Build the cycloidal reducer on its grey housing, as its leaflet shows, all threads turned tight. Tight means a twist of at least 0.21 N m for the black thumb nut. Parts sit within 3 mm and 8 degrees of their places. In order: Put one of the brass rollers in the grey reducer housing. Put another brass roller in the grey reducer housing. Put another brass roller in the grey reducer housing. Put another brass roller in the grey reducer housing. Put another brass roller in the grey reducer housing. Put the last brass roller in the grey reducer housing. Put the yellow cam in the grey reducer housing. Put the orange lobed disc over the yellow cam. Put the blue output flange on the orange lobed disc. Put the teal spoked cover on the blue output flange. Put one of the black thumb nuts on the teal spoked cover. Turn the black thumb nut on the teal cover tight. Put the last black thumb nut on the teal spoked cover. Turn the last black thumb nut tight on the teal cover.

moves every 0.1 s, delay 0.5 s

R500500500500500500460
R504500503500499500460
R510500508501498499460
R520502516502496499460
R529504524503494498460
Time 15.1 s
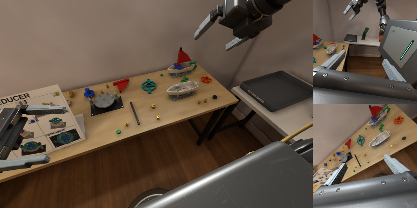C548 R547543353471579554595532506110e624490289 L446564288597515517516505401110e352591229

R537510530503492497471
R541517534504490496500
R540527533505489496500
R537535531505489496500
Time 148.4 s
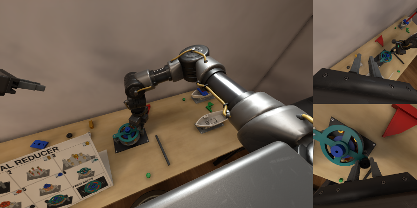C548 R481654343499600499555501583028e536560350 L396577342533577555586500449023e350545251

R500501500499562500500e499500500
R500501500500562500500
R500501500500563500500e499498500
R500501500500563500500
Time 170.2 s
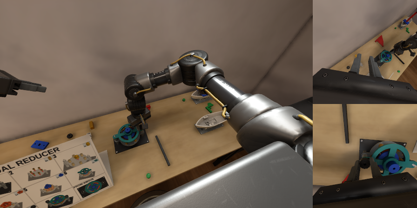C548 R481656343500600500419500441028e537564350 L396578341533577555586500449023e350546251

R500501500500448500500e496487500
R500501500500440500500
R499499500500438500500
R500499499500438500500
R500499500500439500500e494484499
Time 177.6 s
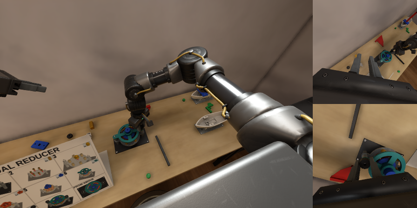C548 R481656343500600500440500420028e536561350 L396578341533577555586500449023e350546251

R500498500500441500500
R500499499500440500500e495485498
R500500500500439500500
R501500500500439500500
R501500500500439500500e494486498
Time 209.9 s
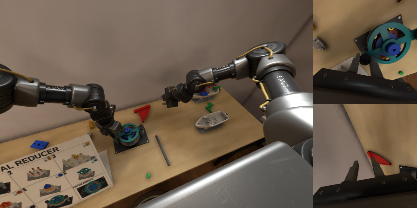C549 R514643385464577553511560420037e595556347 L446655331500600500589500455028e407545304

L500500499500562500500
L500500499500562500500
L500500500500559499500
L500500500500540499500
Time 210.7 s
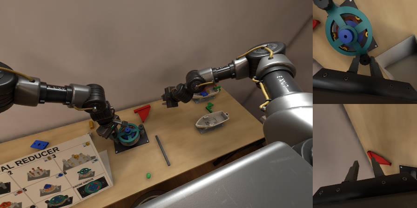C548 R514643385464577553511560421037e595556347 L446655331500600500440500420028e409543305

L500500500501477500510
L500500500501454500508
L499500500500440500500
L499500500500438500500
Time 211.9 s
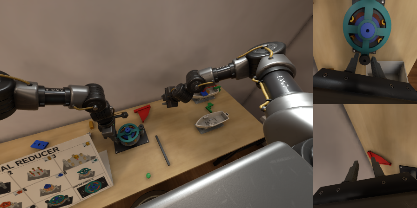C548 R514643385464577553511560421037e595556347 L446655331500600500529500404036e404550303

L500500500500438500500e497511498
L500500500499437500500
L500500500499438500500e502501501
L500500499499438500500
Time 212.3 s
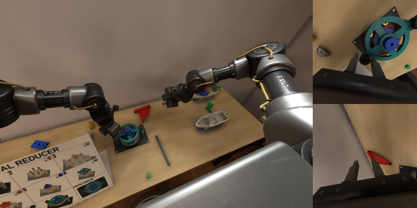C548 R514643385464577553511560421037e595556347 L446655331500600500590500457036e401556302

L500500500500438501500e502497501
L500501499500437500500e501501501
L500499500500438500500e502495502
L500499500500438500500
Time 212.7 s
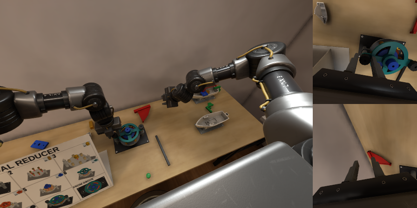C548 R514643385464577553511560421037e595556347 L446655331501600500593499537036e399561301

L500499500500438500500e501499501
L500501500499441500500e500499500
L499500500500460500500
hold
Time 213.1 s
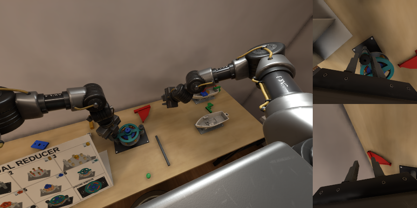C548 R514644385464577553511560421037e595557347 L446656331500600500536500593036e399562301

L500499500500497500500
hold
hold
L500500500500523500464
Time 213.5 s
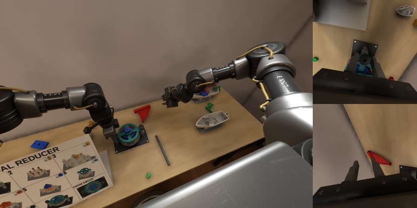C548 R514643385464577553511560421037e595556347 L446655331500600500459500591036e399560301

L500500500500546500500
L500500500500560500500e506485504
L500500500500562500500
L500500499501562500500
L500500499501563500500
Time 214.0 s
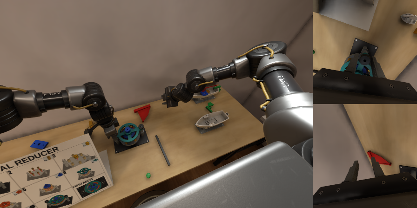C548 R514643385464577553511560421037e595556347 L446654331500600500453500588036e399560301

L500500499500562500500e506484504
L500500499500562500500
L500500499500562500500
L500500499500562500500
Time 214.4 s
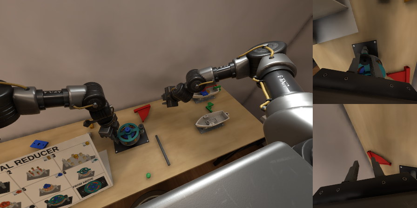C548 R514642385464577553511560421037e595556347 L446654331500600500518500598029e401556302

L500500499500563500500e510484503
L500500499500562500500e507489502
L500500499500562500500
L500500499500562499500e497502499
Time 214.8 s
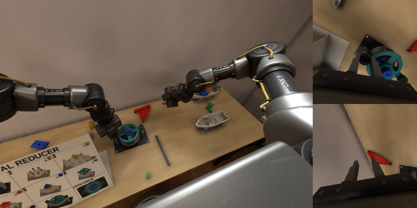C548 R514643385464577553511560421037e595556347 L446655331500600500584500554029e404552303

L500500499500563499500
L500500499500562499500e497502499
L500500499500563500500e500500500
L500500499500562500500e496503499
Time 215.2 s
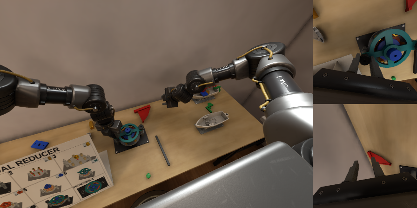C548 R514644385464577553511560421037e595557347 L446655331500600500597500474029e407546304

L500500499500562500500
L500500499500561500500e499499500
L500500499500561500500
L500500499500558500500
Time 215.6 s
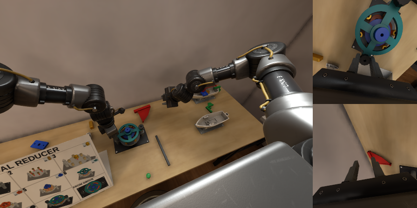C549 R514643385464577553511560421037e595556347 L446655331500600500546500411029e407545304

L500500499500540499500
L500500500500518500500
L500500500500504500500
hold
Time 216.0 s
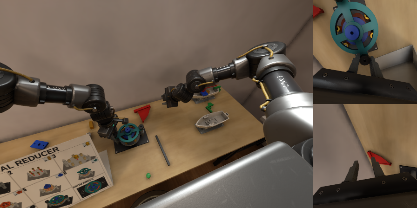C549 R514643385464577553511560421037e595556347 L446655331500600500467500406029e407545304

hold
L500500500500477500510
L500500500500455500507
L500500500500440500500
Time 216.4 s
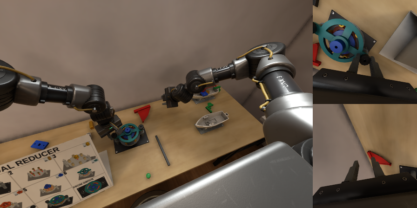C549 R514644385464577553511560421037e595556347 L446655331500600500422500437029e409544305

L499500499500439500500
L499500500500439500500
L500500499500438500500
L500500500500438500500
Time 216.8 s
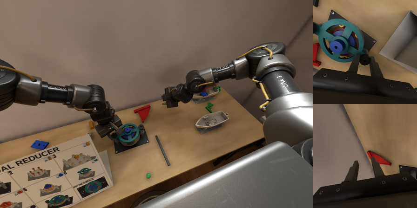C548 R514644385464577553511560421037e595556347 L446655331500600500427500431029e408544305

L500500500500439500500
L500500500500439500500e495512498
L500500500499438500500
L500500500499438500500
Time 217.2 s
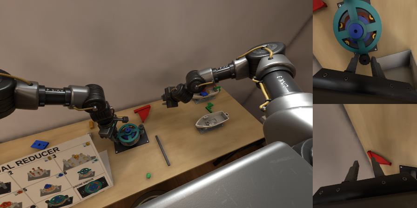C548 R514643385464577553511560421037e595556347 L446655331500600500498500400036e404550303

L500500500500439501500
L500500500500439501500
L500500500500439500500e500506500
L500500500500439500500e500501500
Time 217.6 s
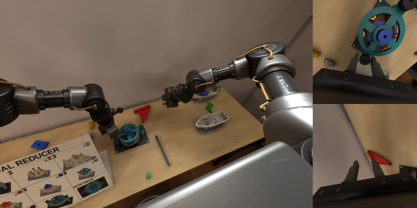C548 R514644385464577553511560421037e595556347 L446655331500600500571500430036e401556302

L500500500500439500500e501500501
L501500499500439500500e500500500
L500499499499438500500
L500499500499438500500e500498500
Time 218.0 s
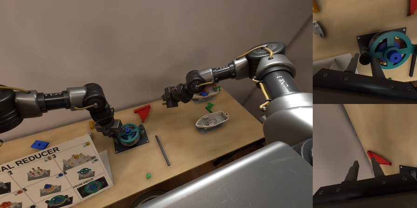C548 R514643385464577553511560421037e595556347 L446655331500600500600500503036e400561301

L500501500499438500500
L500500500500439501500e502497501
L500500499500443500500e500498500
L500499500500461500500
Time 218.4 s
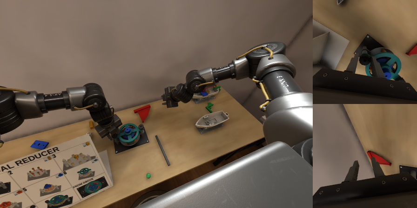C548 R514643385464577553511560421037e595556347 L446655331500600500566500575036e399561301

L500500499500482500500
L500500500
hold
hold
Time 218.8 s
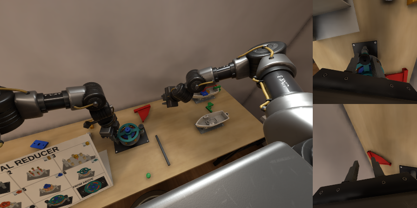C549 R514643385464577553511560420037e595556347 L446655331500600499491501600036e399562301

L500499500500523500464
L500499500500545500500
L500499500500560500500e505484503
L500500499500561500500
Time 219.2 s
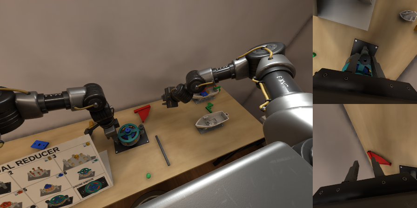C548 R514644385464577553511560421037e595557347 L446656331500600500458500591036e400562301

L500500499500561500500
L500500499500562500500
L500500499500561500500e505485504
L500500499500561499500
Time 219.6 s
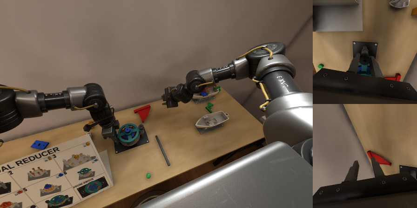C548 R514644385464577553511560421037e595557347 L446655331500600500493500600029e400560302

L500500500500562499500
L500500500500562500500e509485503
L500500500501561500500
L500500500501561499500
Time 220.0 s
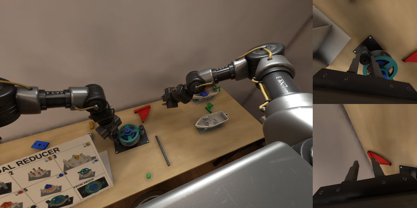C548 R514644385464577553511560421037e595557347 L446656331500600500568500574028e402555303

L500500500500561499500e504494501
L500500499500561499500e501499500
L500500499500561499500e500500500
L500500499500561499500e500501500
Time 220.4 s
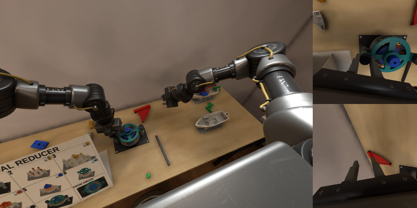C548 R514643385464577553511560421037e595556347 L446655331500600499600500501028e405549304

L500500499500561499500e500500500
L500500499500561499500e497504499
L500500499500561499500
L500500499500562500500e500502500
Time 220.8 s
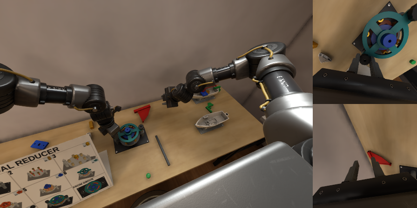C548 R514643385464577553511560421037e595556347 L446655331500600500570500429028e407545304

L500500499500561500500
L500500499500557500500
L500500499500539500500
hold
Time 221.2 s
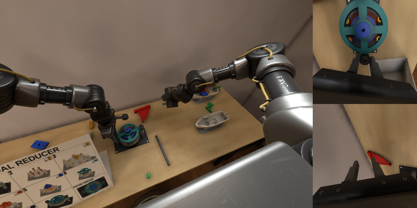C549 R514644385464577553511560421037e595557347 L446655331500600500496500400028e407546304

hold
hold
L500500499500477500510
L500500499500455500508
